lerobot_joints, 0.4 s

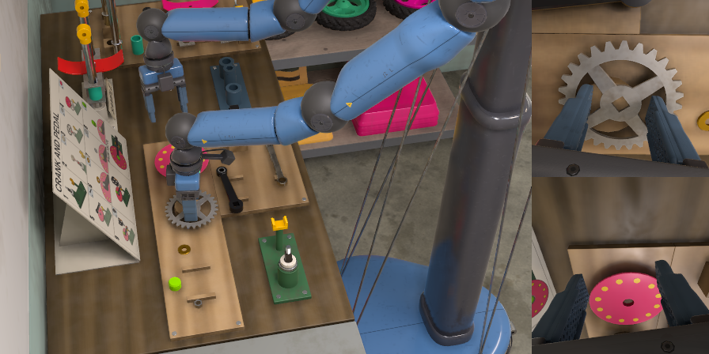R joints 13 25 64 11 -93 -112, 562 -282 916, -3 20 -98, -99 -16 0, 68. L joints -27 33 40 0 -73 16, 548 -21 860, 0 0 -100, 18 98 0, 54. Torso joints 828. Base. Camera 644 1333 2295, -14 -69 -71, -98 20 -1
{"right_j1.pos": 12.8, "right_j2.pos": 24.8, "right_j3.pos": 63.9, "right_j4.pos": 11.0, "right_j5.pos": -93.3, "right_j6.pos": -111.9, "right_grip.pos": 72, "left_j1.pos": -26.8, "left_j2.pos": 33.4, "left_j3.pos": 39.8, "left_j4.pos": 0.2, "left_j5.pos": -73.2, "left_j6.pos": 16.1, "left_grip.pos": 58, "t1.pos": 828.3, "forward.pos": 0.0, "left.pos": 0.0, "turn_left.pos": 0.0}

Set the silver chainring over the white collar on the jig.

{"right_j1.pos": 12.9, "right_j2.pos": 24.8, "right_j3.pos": 64.0, "right_j4.pos": 11.1, "right_j5.pos": -93.3, "right_j6.pos": -111.9, "right_grip.pos": 72, "left_j1.pos": -26.8, "left_j2.pos": 33.2, "left_j3.pos": 40.2, "left_j4.pos": 0.1, "left_j5.pos": -73.4, "left_j6.pos": 16.2, "left_grip.pos": 46, "t1.pos": 828.2, "forward.pos": 0.0, "left.pos": 0.0, "turn_left.pos": 0.0}
